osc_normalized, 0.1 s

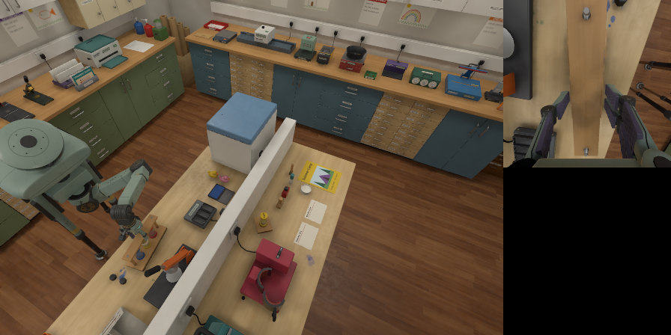R 643 -16 143, 0 0 -100, -98 -20 0, 59. Base. Camera 1416 -236 1384, -30 56 -77, 88 48 1

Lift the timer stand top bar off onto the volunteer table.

[0.000, 0.000, 0.000, 0.000, 0.000, 0.000, 0.43, 0.000, 0.000, 0.000]
